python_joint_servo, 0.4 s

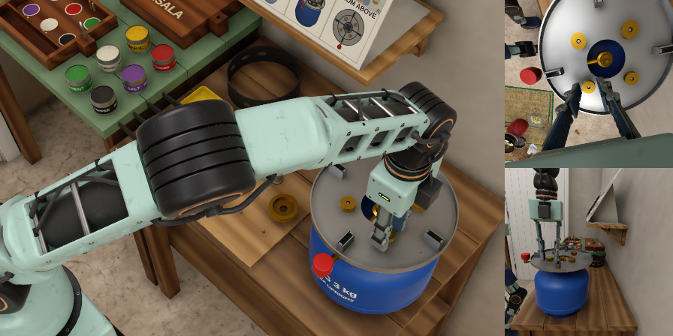R joints 53 44 39 90 -31 57 -101, 515 -248 242, 0 0 -100, 99 10 0, 34. Torso joints 390. Camera -5 -518 1214, 38 43 -82, 73 -68 -2
arm.servo_j([0.932, 0.762, 0.681, 1.576, -0.547, 0.998, -1.760])
arm.gripper.move(0.034)
torso.move(0.390)

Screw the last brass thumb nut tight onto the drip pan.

arm.servo_j([1.005, 0.809, 0.804, 1.578, -0.653, 1.037, -2.209])
arm.gripper.move(0.000)
